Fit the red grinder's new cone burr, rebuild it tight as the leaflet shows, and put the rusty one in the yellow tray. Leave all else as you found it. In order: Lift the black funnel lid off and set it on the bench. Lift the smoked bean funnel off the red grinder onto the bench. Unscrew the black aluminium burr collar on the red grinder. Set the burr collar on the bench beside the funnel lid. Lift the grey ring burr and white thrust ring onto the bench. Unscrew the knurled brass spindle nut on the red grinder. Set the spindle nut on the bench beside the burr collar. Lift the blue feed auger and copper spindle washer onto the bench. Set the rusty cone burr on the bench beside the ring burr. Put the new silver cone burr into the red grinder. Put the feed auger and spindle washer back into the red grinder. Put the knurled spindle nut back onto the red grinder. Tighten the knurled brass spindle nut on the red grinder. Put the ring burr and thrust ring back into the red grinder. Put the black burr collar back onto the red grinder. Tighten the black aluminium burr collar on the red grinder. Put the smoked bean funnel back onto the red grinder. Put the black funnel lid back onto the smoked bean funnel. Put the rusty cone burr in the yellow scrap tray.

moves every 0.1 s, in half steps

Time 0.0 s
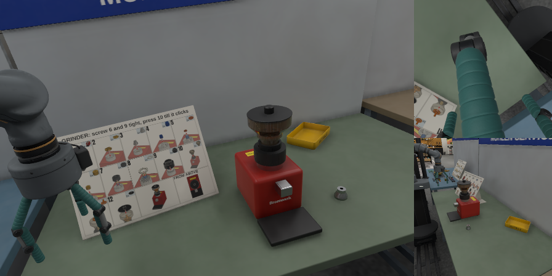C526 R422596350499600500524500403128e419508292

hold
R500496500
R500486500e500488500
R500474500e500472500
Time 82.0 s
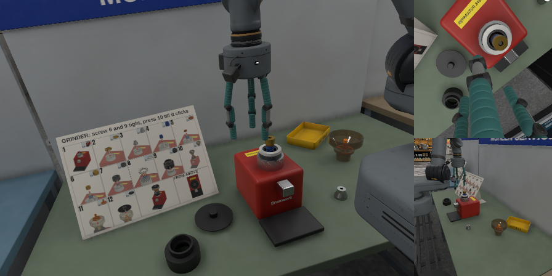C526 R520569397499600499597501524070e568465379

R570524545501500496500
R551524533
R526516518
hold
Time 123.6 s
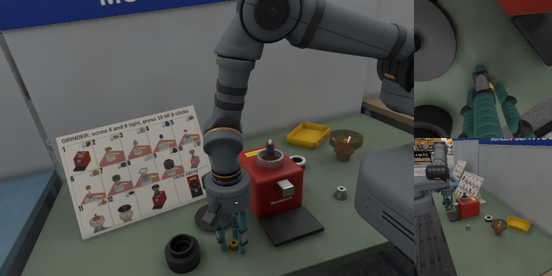C526 R501632368500600500597500524038e524503369

R500470500
R500442500500500500497
R500414500
R502398501
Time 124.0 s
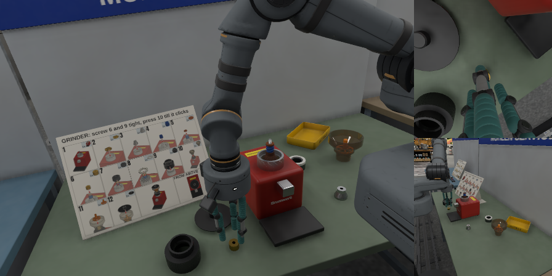C526 R501620368499600500597501524034e529494368

R501390502
R501388502
R506390508
R511390513
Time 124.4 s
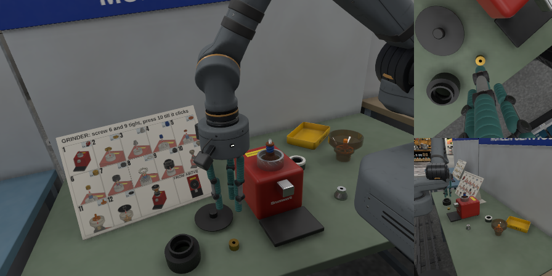C526 R501595369499600500597501524035e542477369

R520394524
R531400536
R543418552
R554436565501500496500
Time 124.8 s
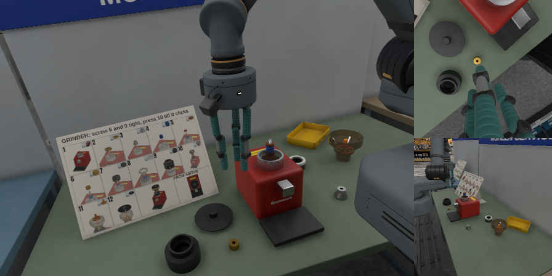C526 R507574377499600500597501524035e557467372

R566460575
R572482583
R574504584
R570518581
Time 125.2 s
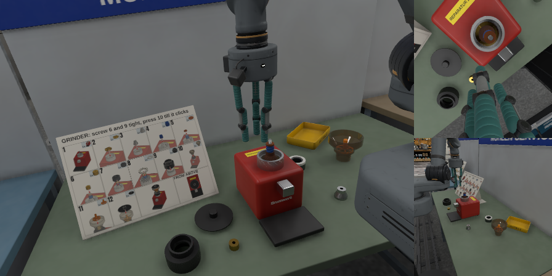C526 R522569394500600500597500524035e570465378

R556524566
R541524547
R522514525
hold
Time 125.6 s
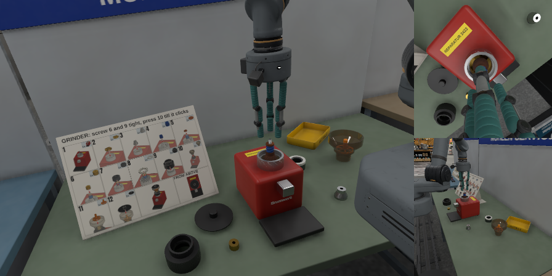C526 R531574405500600500597500524035e574466383

R500500500
hold
R500504500
R500526500
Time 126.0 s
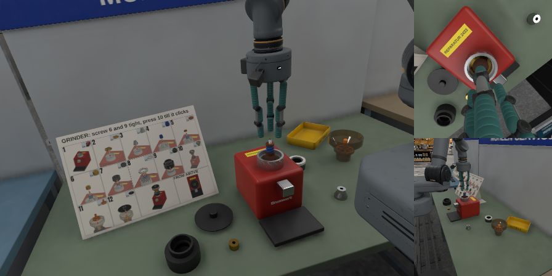C526 R531574405500600500597500524035e574466383

R500548500
R498552499
R500542500
R500522500
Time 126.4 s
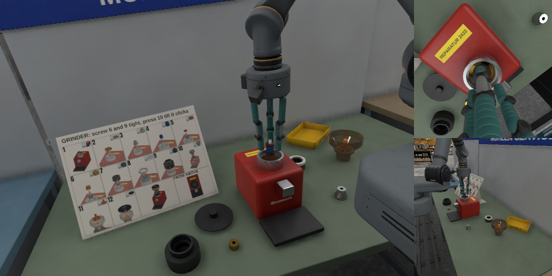C526 R531584405501600500597499524035e568469386

hold
hold
R500500500500500500476
hold
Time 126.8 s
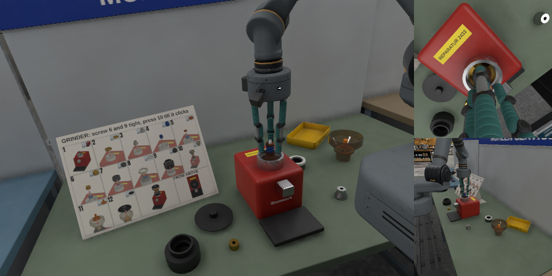C526 R531585405500600500597500524034e568469386

hold
hold
hold
hold
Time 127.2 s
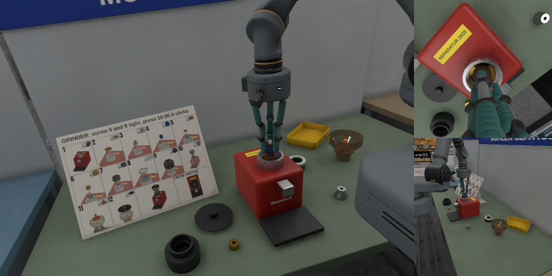C526 R531585405500600500597500524020e568469386

hold
hold
hold
hold
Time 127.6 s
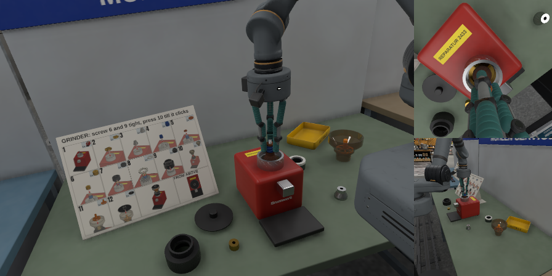C526 R531585405500600500597500524020e568469386

R500482500
R500462500
R500444500
R504434501
